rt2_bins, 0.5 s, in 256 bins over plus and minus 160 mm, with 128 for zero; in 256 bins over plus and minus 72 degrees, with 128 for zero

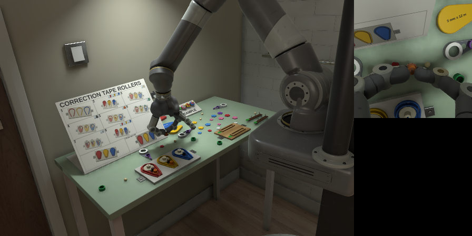R 581 58 56, 17 -15 -97, -36 -93 8, 5, tips 0 -17 158, 30 114 166, 0 12 161, -30 112 167. Base. Camera -177 801 569, 63 -67 -39, -75 -66 -7

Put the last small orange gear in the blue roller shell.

0 45 156 129 132 126 150 255 128 128 128 128 126 130 128 128 128 128 127 129 128 128 128
